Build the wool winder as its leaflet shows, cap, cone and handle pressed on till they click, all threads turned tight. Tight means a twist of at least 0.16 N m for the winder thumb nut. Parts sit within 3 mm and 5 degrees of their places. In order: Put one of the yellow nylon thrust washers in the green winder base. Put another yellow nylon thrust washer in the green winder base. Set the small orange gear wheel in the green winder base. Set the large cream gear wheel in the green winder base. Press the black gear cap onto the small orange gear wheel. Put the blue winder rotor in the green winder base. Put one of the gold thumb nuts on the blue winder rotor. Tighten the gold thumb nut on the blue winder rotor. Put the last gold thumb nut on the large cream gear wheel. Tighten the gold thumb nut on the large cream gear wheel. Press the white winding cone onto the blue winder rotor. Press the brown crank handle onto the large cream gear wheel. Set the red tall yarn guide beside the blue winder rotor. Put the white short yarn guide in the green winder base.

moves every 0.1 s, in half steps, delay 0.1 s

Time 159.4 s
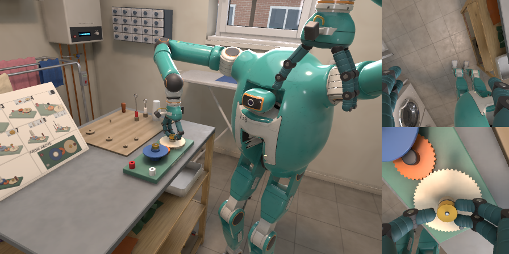C525 R488620482501600496443504582026t500478628i512521632m488519631e471539553 L563532371499600500434499575126t500575645i512426647m488426647e629509366

R500500500500500500500t500498501i500503499m500506500
Rm500504500
R502500500500492500500m500501500
R502500500500454502500m500499500
R502500500500414504500
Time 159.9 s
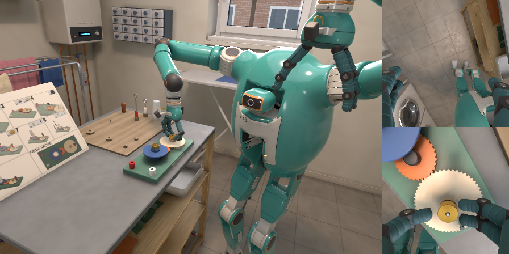C525 R488620482501600496441504581035t500474629i512525631m488526631e471539553 L563532370499600500434499575126t500575645i512426647m488426647e629509366

R500500502500396504500
R500500502500392504500e502492500
R500500502500392504500
R500500500498392504500
R502504502500392504500
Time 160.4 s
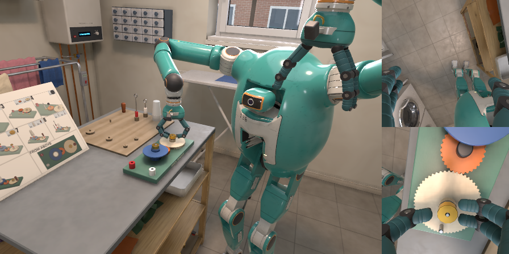C525 R488620482501600496400501503034t500474629i512525631m488525631e472538553 L563531371499600500434499576126t500575645i512426647m488426647e629508366

R498500502499392506500
R498498502497392506500e500492500
R500500502498392504500
R500500502500390504500
R496498500499390506500
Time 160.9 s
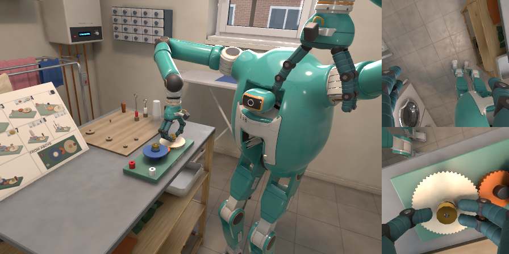C525 R488621483502600496445498416034t500474629i512525631m488525631e471538554 L563532370499600500434500575126t500575645i512426647m488426647e629509365

R498500500499392506500
R498500500500392504500e500492498
R498500500500392504500
R498500498500392504500
R500502500500390504500
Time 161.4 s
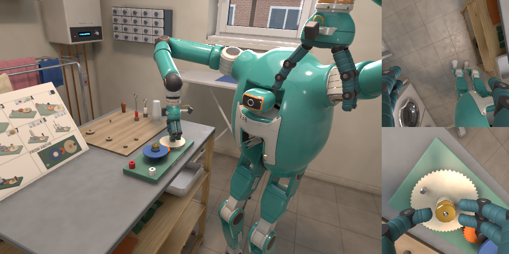C525 R487620483501600496542496409034t500474629i512525631m488525631e472537553 L563532371499600500434499575126t500575645i512426647m488426647e629509366

R498500500498390504500
R498500498497394506500e500492498
R500500498499392506500
R502498498499392506500
R500500498500392504500
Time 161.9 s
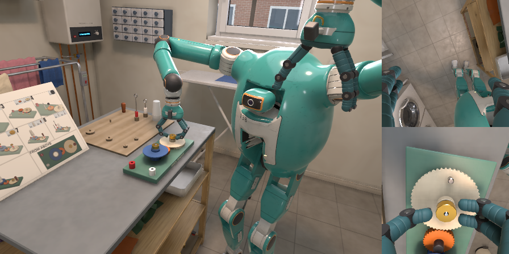C525 R487620482501600496599498489034t500474629i512525631m488525631e471536553 L563532371499600500434499575126t500575645i512426647m488426647e629509366

R500500498500392504500
R500500498500390504500
R502500498500390504500e499492496
R502500498497392506500t500504500i500496500m500496500
R502500500497394506500t500512500i500488500m500488500
